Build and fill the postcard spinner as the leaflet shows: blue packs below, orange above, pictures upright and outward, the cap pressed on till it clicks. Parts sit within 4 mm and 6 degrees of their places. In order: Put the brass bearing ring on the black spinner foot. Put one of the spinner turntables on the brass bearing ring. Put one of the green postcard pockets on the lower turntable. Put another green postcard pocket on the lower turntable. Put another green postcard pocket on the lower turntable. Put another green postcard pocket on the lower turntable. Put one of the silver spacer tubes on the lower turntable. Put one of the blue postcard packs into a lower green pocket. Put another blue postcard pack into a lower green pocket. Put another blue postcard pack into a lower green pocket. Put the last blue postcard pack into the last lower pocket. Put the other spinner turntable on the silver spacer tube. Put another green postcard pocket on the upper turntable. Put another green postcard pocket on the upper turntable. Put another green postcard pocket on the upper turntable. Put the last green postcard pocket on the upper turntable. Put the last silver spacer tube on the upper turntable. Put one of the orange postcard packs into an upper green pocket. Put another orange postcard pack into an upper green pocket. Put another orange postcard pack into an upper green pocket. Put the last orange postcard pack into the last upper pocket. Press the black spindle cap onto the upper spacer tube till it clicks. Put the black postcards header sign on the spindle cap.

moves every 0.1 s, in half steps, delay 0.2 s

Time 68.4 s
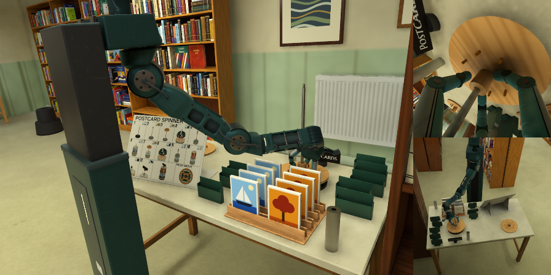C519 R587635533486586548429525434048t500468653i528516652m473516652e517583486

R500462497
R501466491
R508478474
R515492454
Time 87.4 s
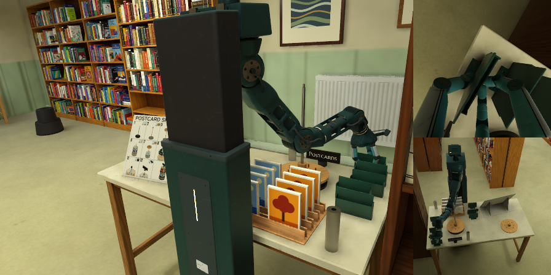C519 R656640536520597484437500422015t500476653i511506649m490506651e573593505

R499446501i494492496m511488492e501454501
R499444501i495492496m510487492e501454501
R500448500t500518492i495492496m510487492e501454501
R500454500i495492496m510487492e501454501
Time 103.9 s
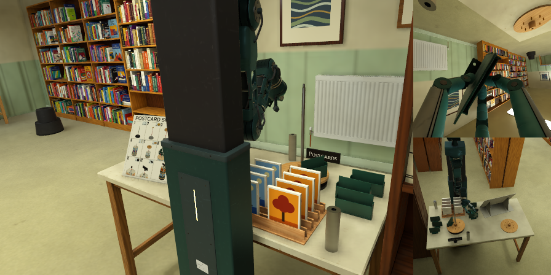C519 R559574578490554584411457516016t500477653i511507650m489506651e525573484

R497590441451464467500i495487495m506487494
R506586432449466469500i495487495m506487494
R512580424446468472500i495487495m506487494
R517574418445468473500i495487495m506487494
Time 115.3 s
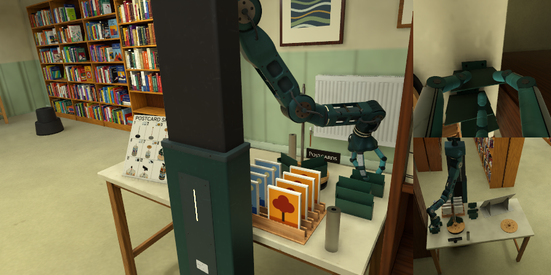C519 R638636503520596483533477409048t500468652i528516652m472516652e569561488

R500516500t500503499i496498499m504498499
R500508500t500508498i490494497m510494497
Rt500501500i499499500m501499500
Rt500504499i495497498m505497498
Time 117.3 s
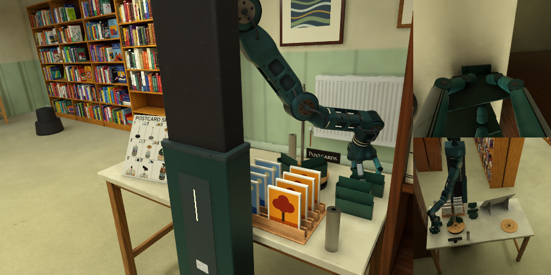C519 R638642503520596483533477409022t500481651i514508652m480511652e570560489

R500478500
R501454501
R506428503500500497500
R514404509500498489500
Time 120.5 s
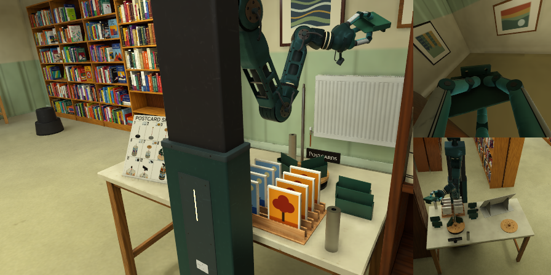C519 R640504538590476536457441569016t500487649i510506650m479512652e554564507

R487544561435486517500
R486560559438482520500
R481576558438480522500
R476588555439476524500
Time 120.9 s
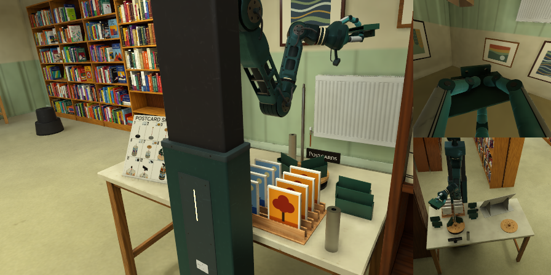C519 R638513550587504548455469584016t500487649i511506650m479512652e555562513

R473598549442474527500
R469606545443474528500
R465610538446472528500
R460612531450472530500
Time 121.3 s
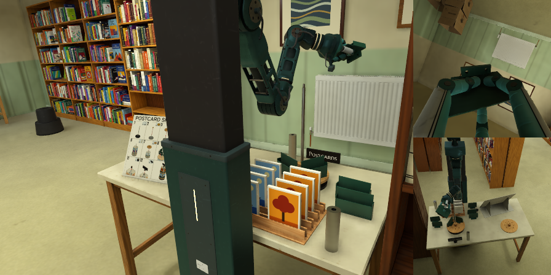C519 R632535561574542553443496582016t500487649i510506650m479512652e553562514

R456614521453472530500
R452612514456470530500
R448610507459470530500
R443610500460470531500
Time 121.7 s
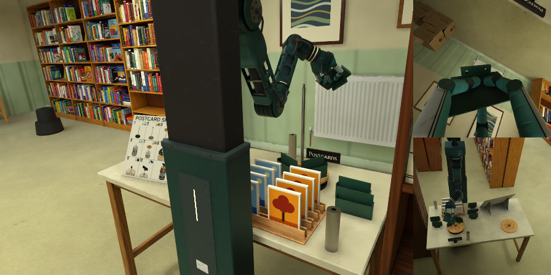C519 R622560566551573546427508567016t500487649i510506650m479512652e549564513

R441610494460470531500
R439606487463470531500
R436604481465470532500
R434600476467470532500
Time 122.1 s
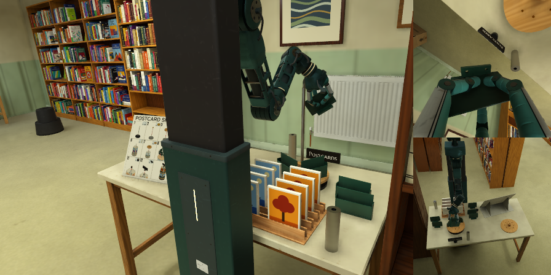C519 R609584564523592530412507547016t500487649i510506650m479512652e546566511

R431598470467470532500
R431594464470472532500
R431594462472474531500
R438586463476476530500
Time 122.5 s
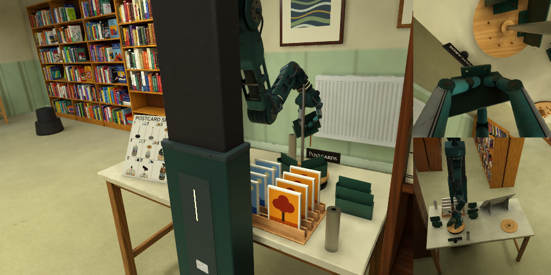C519 R594605558496600509404493527016t500487649i510506650m479512652e542568507

R448574467482480524500
R463560474487488518500
R475548483491492511500
R487530490
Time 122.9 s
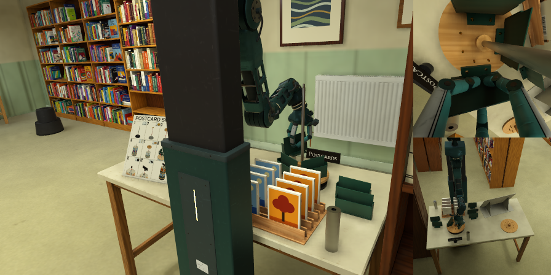C519 R582621550478597493403479515016t500487649i510506650m479512652e540569504

hold
R500500500500500500500
hold
hold
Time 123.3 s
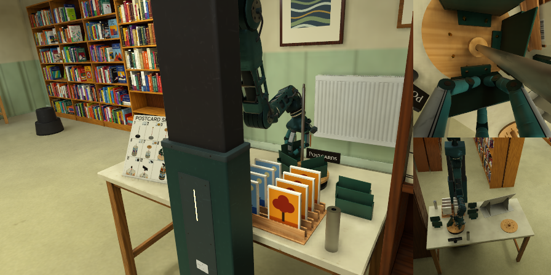C519 R580625549476597490404477514016t500487649i510506650m479512652e539570503

R500502500503502503500
R501506499507502507500
R501508496506502509500
R500510497504502507500
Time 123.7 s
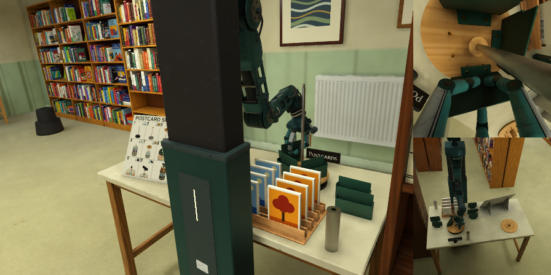C519 R580626549472596493405473514016t500487649i510506650m479512652e539570503

R500512500504502504500
R500512500
R499510499
R499510499
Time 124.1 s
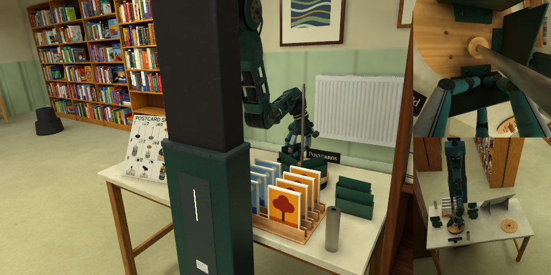C519 R580628549470595495405471514016t500487649i510506650m479512652e540570502

R500512500
R500512500
R500510500
R500510500
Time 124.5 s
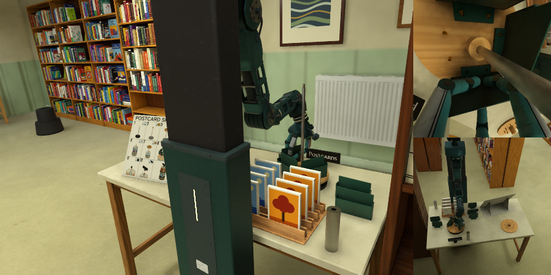C519 R580631549470595495405471514016t500487649i510506650m479512652e540570502

hold
R500502500
hold
hold
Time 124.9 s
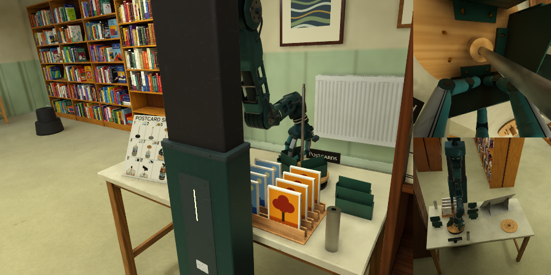C519 R580632549470595496405471514016t500487649i510506650m479512652e540570502

Rt500505497i488493492m520488490
R500500500t500497500i498499497m511493494
Rt500486503i511506502m499501499
Rt500481504i517510503m493504500
Rt500482503i518510503m492505500
Rm493504501
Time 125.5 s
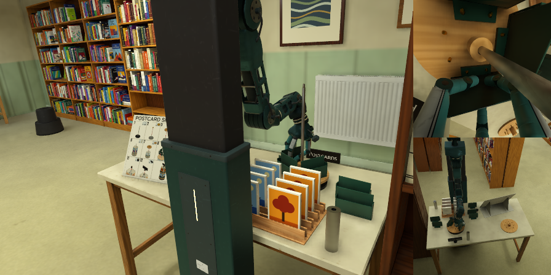C519 R580632549470595496405471514030t500476651i518510651m478513652e540570502

Rt500497500i505503500m497502500
Rt500501500i501500500
R500496500
R500484500m501500500
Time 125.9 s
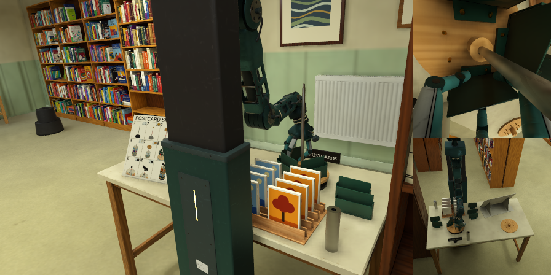C519 R580632549470595495405471514049t500467652i529517652m472516652e540570502

R500466500
R500442500
R500424500
R501414501
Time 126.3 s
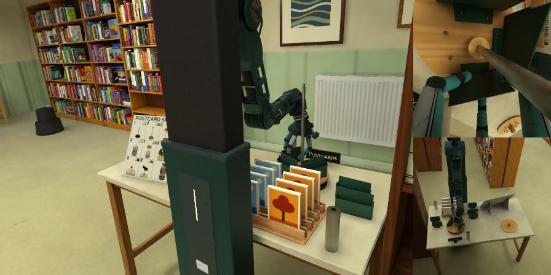C519 R580625549470595496405471514048t500468652i528516652m472516652e540570502

R501412501
R501422501
R501436501
R510452510504500496500
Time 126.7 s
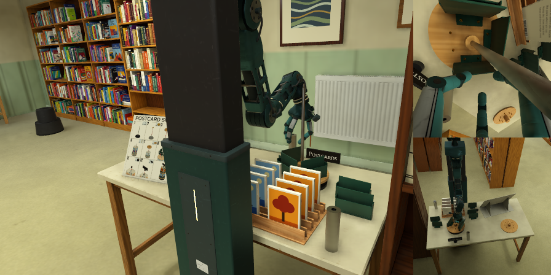C519 R580605549470595496405471514048t500468652i528516652m472516652e542569505

R523462520509500489500
R537458531516500479500
R549446541524502470500
R558430547530504465500
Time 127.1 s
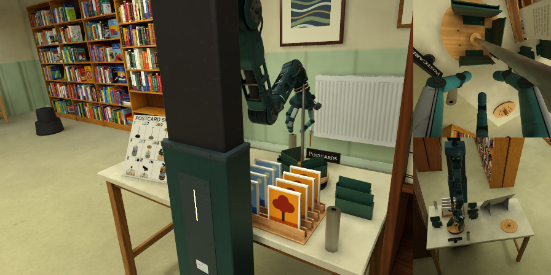C519 R585597553478598502403478513048t500468652i528516652m472516652e544567508

R561418550531506460500
R561406544534506458500
R558400536537508458500
R555396524537512458500
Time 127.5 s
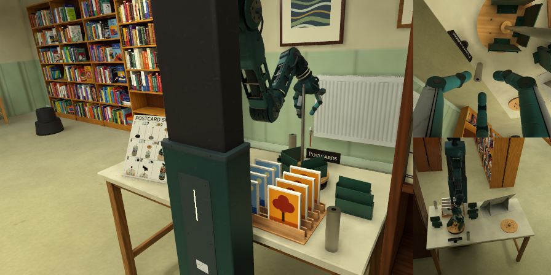C519 R598581563506597524401503514048t500468652i528516652m472516652e546566510

R551396511538514459500
R545408489537518463500
R538428465537524469500
R531464441531528480500
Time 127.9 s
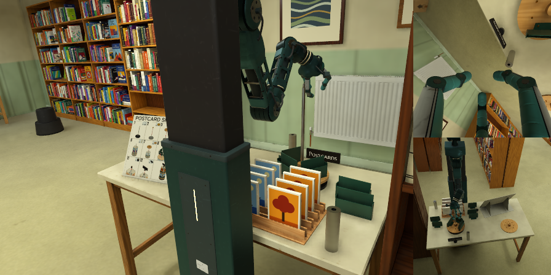C519 R610559566536581546407526528048t500468652i528516652m472516652e546566510

R524500419524532490500
R516536405518532501500
R509558398513532510500
R503570398508532514500
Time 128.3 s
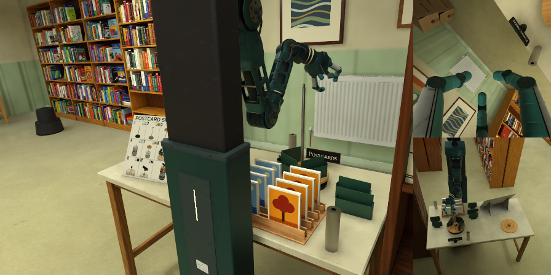C519 R616557551553568551418526552048t500468652i528516652m472516652e539571499

R497576401506532514500
R493578402504530516500
R490578402501530518500
R489580404500528520500
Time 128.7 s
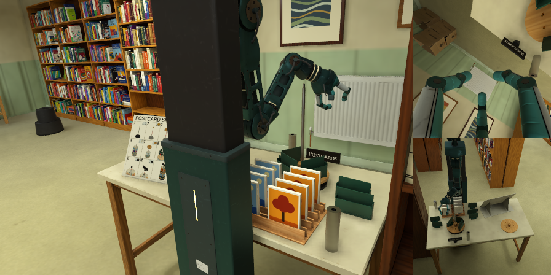C519 R616572529557571542430514570048t500468652i528516652m472516652e528573486

R489582407500528520500
R496582408497528520500
R506582410491526520500
R517584415482526527500
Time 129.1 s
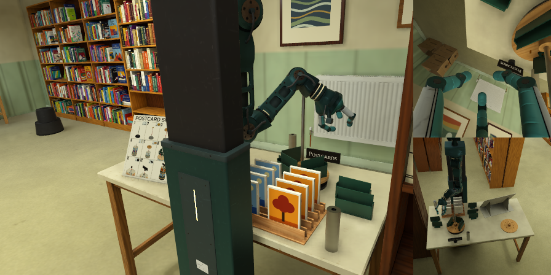C519 R614589509553579531444505583048t500468652i528516652m472516652e519573480

R524584425472528534500
R521572439463530539500
R513558456459532541500
R506550475465528532500
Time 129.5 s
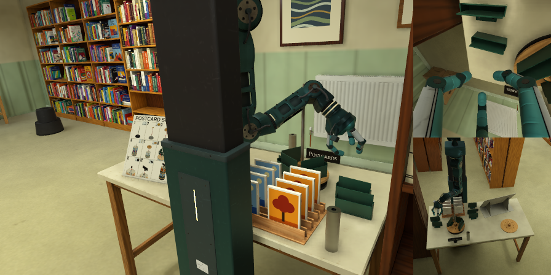C519 R617607492537592507460509591048t500468652i528516652m472516652e528573484

R500550489472520523500
R499546496483512511500
R499536499493506504500
R499520499
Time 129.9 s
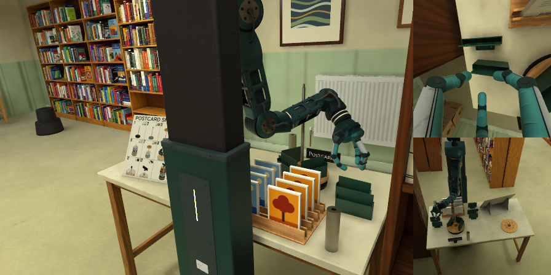C519 R617618488520597483472522593048t500468652i528516652m472516652e540572489

hold
R500502500
hold
R501502501
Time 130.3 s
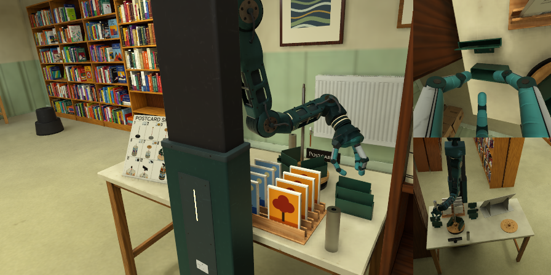C519 R617620488519597482473523594048t500468652i528516652m472516652e540572489

R503512506
R503526508500498500500
R501546507
R501560504
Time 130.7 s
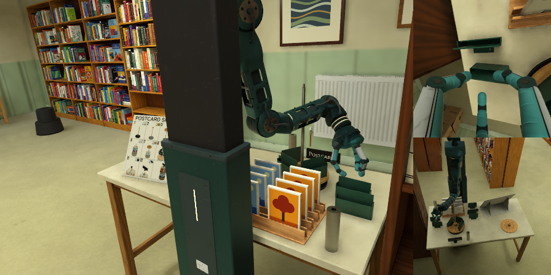C519 R617623488519597482472523593048t500468652i528516652m472516652e541572490

R500562503
R500554500t500502500i498499500m502499500
R500544500i497498499m503498499
R500534500t500507498i491495497m509495497
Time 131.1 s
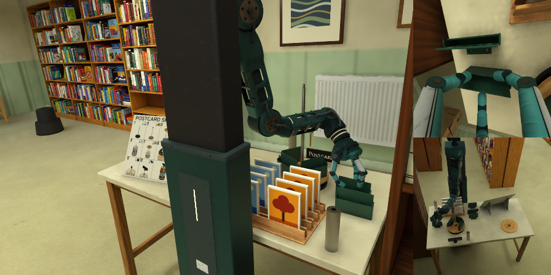C519 R618637489519597482472523593046t500469652i528516652m473516652e542571490

R500522500t500501500i499499500m501500500
R500514500t500505499i494497499m506497499
Rt500498501i503502502m497502502
R500502500i502501501
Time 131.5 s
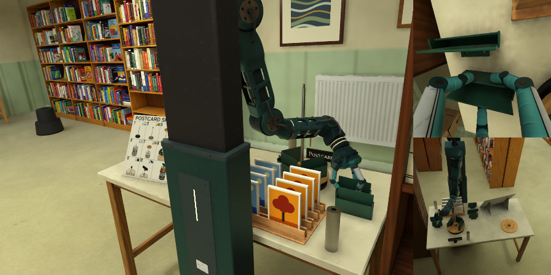C519 R618641489519597482472523593037t500472652i523514651m477513651e543571491

hold
hold
Rt500502500i498499500m502499500
R500502500t500504500i496498500m504498500
Rt500504500
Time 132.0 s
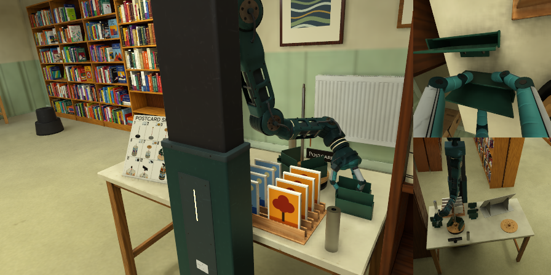C519 R618641489519597482472523593041t500471652i525514652m475514652e543571491

Rt500504500i496498500m504498500
Rt500504500i496498500m504498500
Rt500504500i496498500m504498500
Rt500504500i496498500m504498500
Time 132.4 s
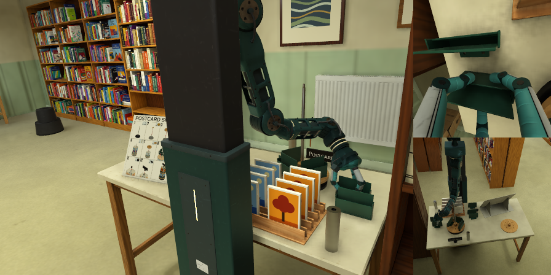C519 R618642489519597482472523593029t500477652i520512652m480511653e543571491

Rt500499500i496497500m500500499
Rt500499500i495497500
Ri495497500
Rt500504499i496497498m505497499
Rt500510497i490494494m513493495
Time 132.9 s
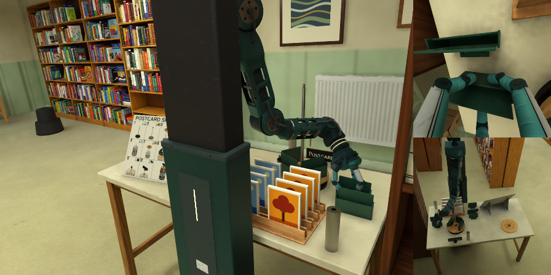C519 R618642489519597482472523593027t500477652i517510653m480512652e543571491

Rt500515494i483490489m519489491
R500496500t500514494i483490489m520488489
R500484500
R499468501501500501500t500508495
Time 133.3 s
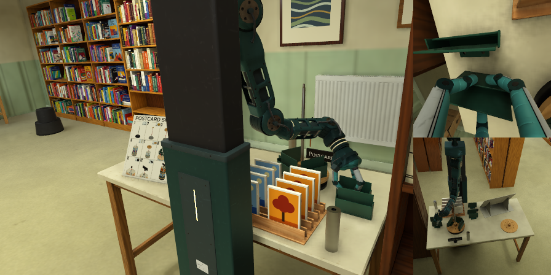C519 R618642489519597482472523593019t500484651i513507651m480511652e543571491

R500456506504504501500
R500454511513510501500
R503462523524518501500
R504470535535526502500
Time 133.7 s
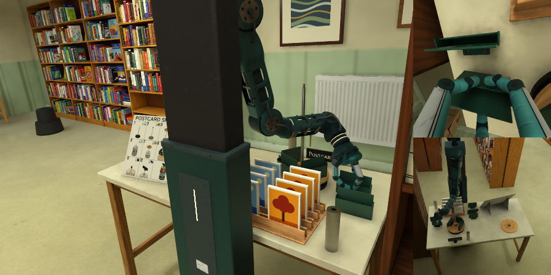C519 R618635490518597484474520594017t500486649i512507650m480512653e542571490

R510470550544534502500
R514466559551538500500
R518462564552540499500
R522460565551542494500
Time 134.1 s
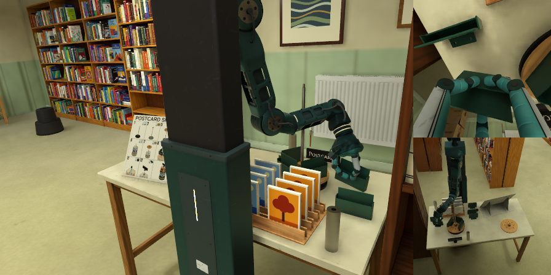C519 R619628499517598508494493600017t500486649i511507650m480512653e546570490

R525460562547546493500
R525460559544550493500
R527462555540552494500
R524466550537554494500
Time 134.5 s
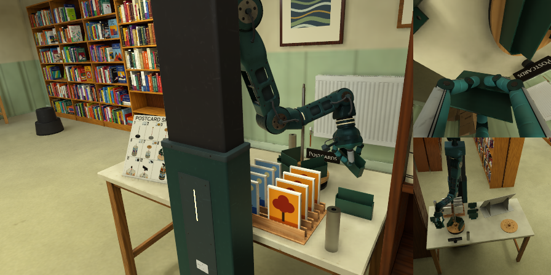C519 R625618515531588536527455585017t500486649i511507650m480512653e549569490

R523472542534556497500
R520474537533558499500
R517476531530558502500
R513482527530558504500
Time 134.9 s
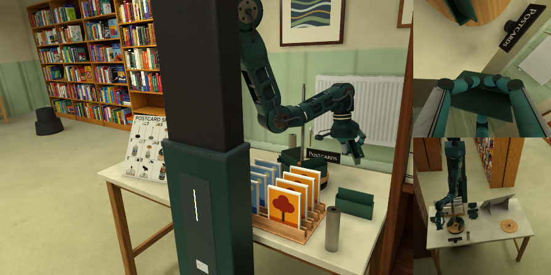C519 R630612523547578541552438559017t500486649i511507650m480512653e550569491

R510486524530556507500
R506488523528556509500
R500492520528558511500
R496496518530558516500
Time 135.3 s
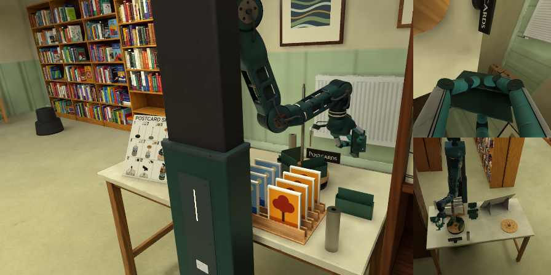C519 R633609529560572534571432518017t500486649i511507650m480512653e549569492

R491500517528556520500
R490502518528554523500
R484504518528554526500
R479506518528554528500
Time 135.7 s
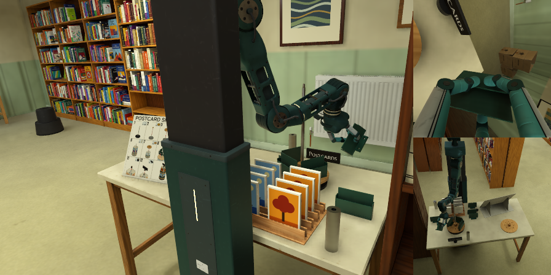C519 R632608533563574522577442474017t500486649i511506650m480512653e549569492

R476508518527552533500
R472510517525550534500
R469512517527550535500
R466514517525548537500
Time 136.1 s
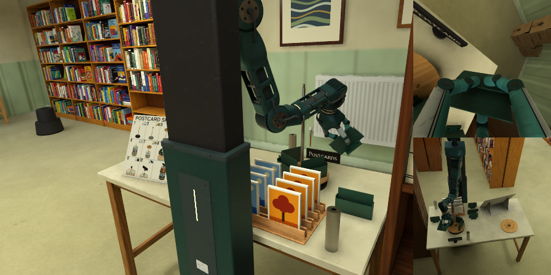C519 R627610537553584515569467436017t500486649i511506650m480512653e549569493

R465512515523548540500
R462514513520548542500
R462516507520546542500
R462518504518546544500
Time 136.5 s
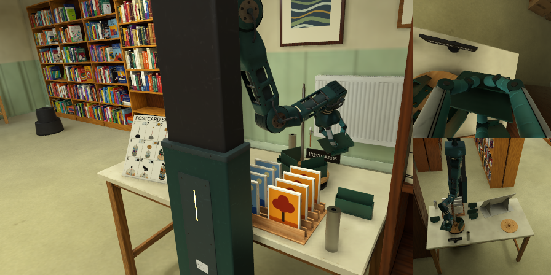C519 R619613540533593514546497411017t500486649i511506650m480512653e548570492

R462520501515546544500
R463522500514544542500
R470528498511540537500
R477532497508532531500
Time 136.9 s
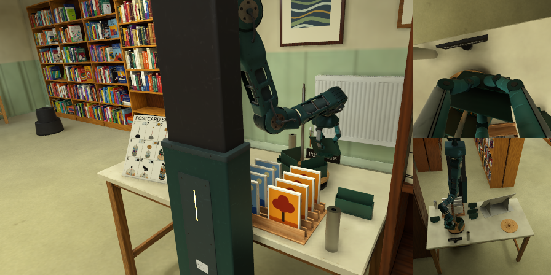C519 R610617541508598519511518402017t500486649i511506650m480512653e546570490

R483532497506520520500
R492528497501512510500
R496518499
hold
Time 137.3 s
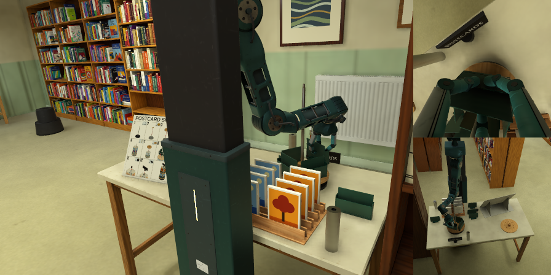C519 R605624541493597525487524404017t500486649i511506650m480512653e544571489

hold
R500498500500500500500
R500500500
R503502500497498506500
R504502501491496511500
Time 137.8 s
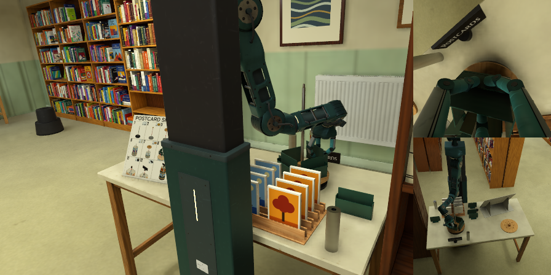C519 R605625541493597524486523404017t500486649i511506650m480512653e544571489

R506500500490496513500
R506500500491496511500
R503500500496498507500
hold
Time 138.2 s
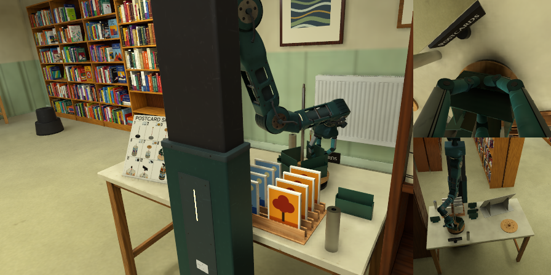C519 R606626541484597518487516402017t500486649i511506650m480512653e550569492

hold
hold
R500502500
R497508500
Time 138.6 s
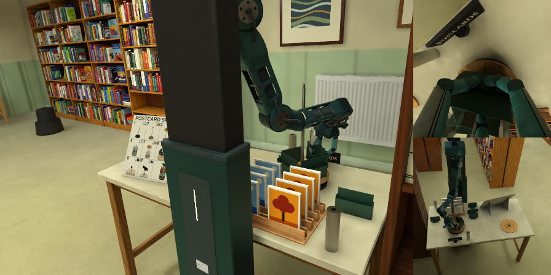C519 R606626541483597518487516402017t500486649i511506650m480512653e551569492

R497510500499498499500
R497512500
R499512499
R500510500
